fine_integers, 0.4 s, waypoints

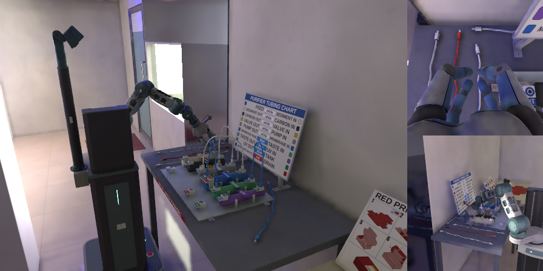R -33 -619 86, 1 -57 -82, -72 57 -41, 22, tips 0 -21 158, 21 0 158, 0 21 157, -21 0 158. Base. Camera -1654 121 728, 87 -37 -32, -40 -92 -2
-3284,-61879,8559,10912,-25767,8200,2221,0,-2054,15772,2057,0,15759,0,2067,15748,-2056,0,15755,0,0,0

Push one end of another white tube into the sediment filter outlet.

-5355,-64796,6024,10412,-24545,10225,2216,0,-2051,15774,2098,0,15763,0,2149,15755,-2138,0,15762,29,0,3
